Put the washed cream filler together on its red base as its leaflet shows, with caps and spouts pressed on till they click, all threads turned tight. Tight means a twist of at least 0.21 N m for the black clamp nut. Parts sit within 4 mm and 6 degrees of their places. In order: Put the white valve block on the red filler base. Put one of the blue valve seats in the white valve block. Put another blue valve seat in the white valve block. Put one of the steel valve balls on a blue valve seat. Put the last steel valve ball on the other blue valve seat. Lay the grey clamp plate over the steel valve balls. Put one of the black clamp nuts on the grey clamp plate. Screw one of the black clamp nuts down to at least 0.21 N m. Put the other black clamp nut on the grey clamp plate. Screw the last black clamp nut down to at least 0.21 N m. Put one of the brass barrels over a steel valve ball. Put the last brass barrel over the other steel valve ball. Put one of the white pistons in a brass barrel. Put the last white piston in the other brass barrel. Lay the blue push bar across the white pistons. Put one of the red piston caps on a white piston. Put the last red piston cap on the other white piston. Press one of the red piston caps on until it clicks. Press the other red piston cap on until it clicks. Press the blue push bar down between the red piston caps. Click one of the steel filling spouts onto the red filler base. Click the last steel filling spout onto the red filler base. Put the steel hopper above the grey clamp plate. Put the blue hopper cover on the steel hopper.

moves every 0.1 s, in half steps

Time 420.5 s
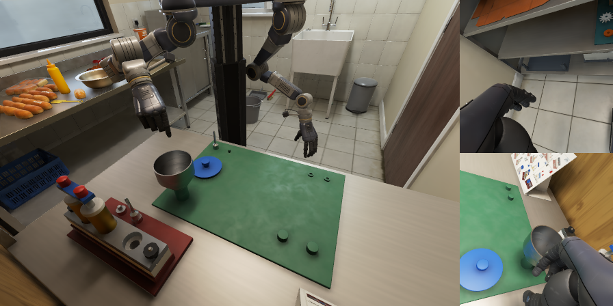C539 R451583384510599504544499410013t515527625i515566625m507544574r490540566l478539559e388557462 L585668463495598520476479595096t515512623i521394624m504394625r487393622l472396602e534588531

R539502546502464501500
R540502544502464501500
R543500543500464500500
R544500542500464500500
R544500540500462500500
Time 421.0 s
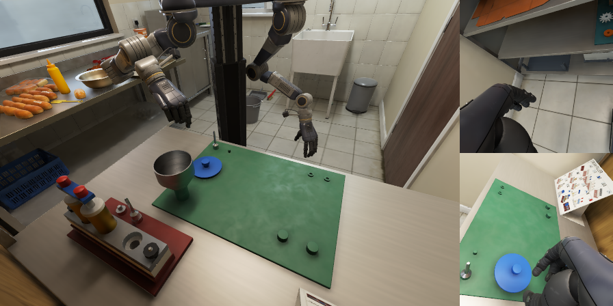C539 R462583396507599508572500430013t515527625i515566625m507544574r490540566l478539559e388559461 L585668463495598520476479595096t515512623i521394624m504394625r487393622l472396602e534588531

R546502541500462500500e501500480
R546506541500464500500e502500479
R546510541500464500500e504504475
R546516541500464500500
R544522540500464500500
